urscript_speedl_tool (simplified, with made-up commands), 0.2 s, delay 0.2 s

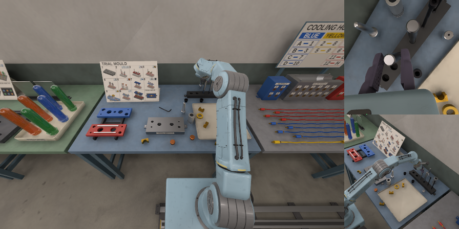R 270 461 780, 45 76 46, 72 0 -70, 30. Base. Head 0 47. Camera 616, 0 73 68, 100 0 0

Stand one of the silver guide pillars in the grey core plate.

speedl(in_tool([-0.001, -0.006, 0.002, 0.00, 0.00, 0.00]), a=5)
rq_move(200)
set_base([0.000, 0.000, 0.00])
set_head([0.00, 0.00])
